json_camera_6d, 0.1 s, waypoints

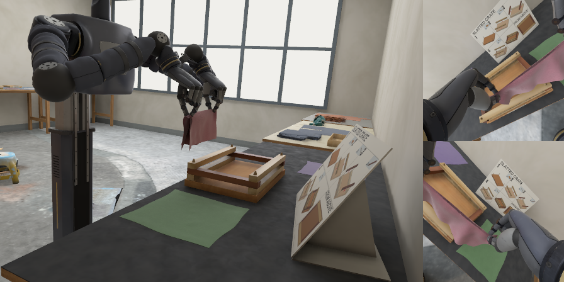R -69 -85 944, -8 98 19, 97 12 -20, 0, tips 16 39 123, 19 53 124, 6 45 63, -10 43 56, -22 42 51. L 4 -119 1149, -8 98 20, -89 -16 42, 0, tips 18 -39 123, 18 -55 124, 7 -45 63, -10 -43 56, -22 -41 51. Base. Camera 1160, 8 -98 -19
{"right": {"position": [-0.069, -0.085, 0.944], "rotation": [0.214, -0.172, 0.962, 0.973, 0.120, -0.195], "gripper": 0.000, "thumb": [0.016, 0.039, 0.123], "index": [0.019, 0.053, 0.124], "middle": [0.006, 0.045, 0.063], "ring": [-0.010, 0.043, 0.056], "little": [-0.022, 0.042, 0.051]}, "left": {"position": [0.004, -0.119, 1.149], "rotation": [-0.438, 0.140, -0.888, -0.895, -0.159, 0.417], "gripper": 0.000, "thumb": [0.018, -0.039, 0.123], "index": [0.018, -0.055, 0.124], "middle": [0.007, -0.045, 0.063], "ring": [-0.010, -0.043, 0.056], "little": [-0.022, -0.041, 0.051]}, "base": [0.000, 0.000, 0.000]}

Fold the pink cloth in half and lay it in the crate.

{"right": {"position": [-0.054, -0.088, 0.964], "rotation": [0.210, -0.175, 0.962, 0.974, 0.121, -0.191], "gripper": 0.000, "thumb": [0.017, 0.053, 0.118], "index": [0.020, 0.039, 0.118], "middle": [0.006, 0.044, 0.064], "ring": [-0.010, 0.042, 0.056], "little": [-0.021, 0.040, 0.052]}, "left": {"position": [0.022, -0.120, 1.168], "rotation": [-0.429, 0.141, -0.892, -0.899, -0.160, 0.407], "gripper": 0.000, "thumb": [0.016, -0.054, 0.118], "index": [0.019, -0.040, 0.118], "middle": [0.007, -0.045, 0.063], "ring": [-0.010, -0.042, 0.057], "little": [-0.021, -0.040, 0.052]}, "base": [0.000, 0.000, 0.000]}
